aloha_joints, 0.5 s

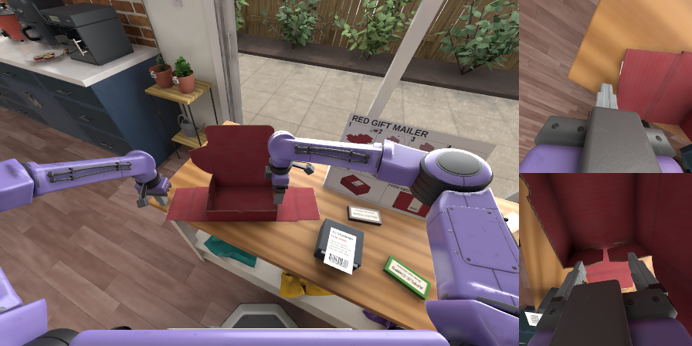R joints 96 25 74 90 -58 -91 0, 514 -62 87, 1 0 -100, 100 3 1, 80. L joints 117 52 32 94 -57 -65 44, 510 366 20, 0 4 -100, -6 -100 -4, 0. Torso joints 734. Base. Head 0 50. Camera 124 0 646, 64 0 -77, 0 -100 0
[2.042, 0.902, 0.566, 1.638, -0.999, -1.138, 0.766, 0.00, 1.669, 0.437, 1.298, 1.576, -1.017, -1.592, -0.007, 0.85, 0.734, 0.000, 0.000, 0.000, 0.001, 0.874]

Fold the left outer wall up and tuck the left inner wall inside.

[2.007, 0.864, 0.576, 1.620, -1.000, -1.110, 0.768, 0.00, 1.655, 0.429, 1.295, 1.554, -1.013, -1.592, -0.021, 0.85, 0.733, 0.000, 0.000, 0.000, 0.003, 0.873]
